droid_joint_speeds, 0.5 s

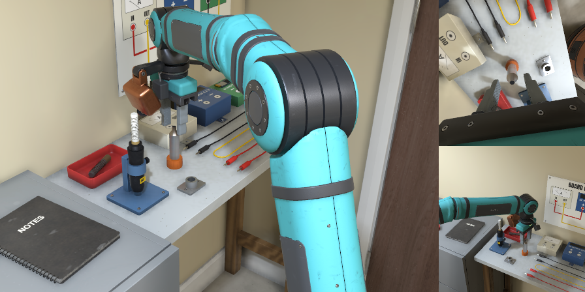R joints 46 22 81 0 77 -110, 629 -583 107, 0 0 -100, -90 43 0, 46. Camera 83 458 723, 33 -80 -50, -92 -40 3

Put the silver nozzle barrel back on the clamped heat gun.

[0.00, 0.03, 0.13, 0.00, -0.17, 0.00, 0.58]
